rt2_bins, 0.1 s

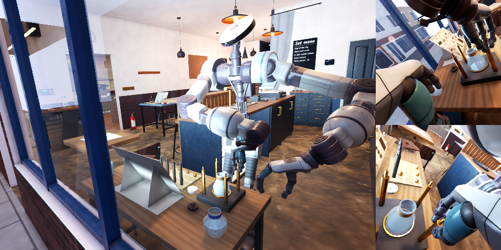R 436 218 881, -1 -4 -100, -54 -84 4, 4, tips 21 46 153, 35 72 154, 9 68 153. L 569 433 892, 13 -23 -96, -47 84 -27, 68, tips 21 -14 153, 34 -102 155, 9 -102 154. Base. Camera 1310 657 1338, -73 -65 -22, -65 76 -6

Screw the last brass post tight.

0 128 128 128 128 128 83 255 128 128 128 128 128 128 128 128 128 128 128 128 128 128 128 109 128 128 128 128 128 128 128 128 128 128 128 128
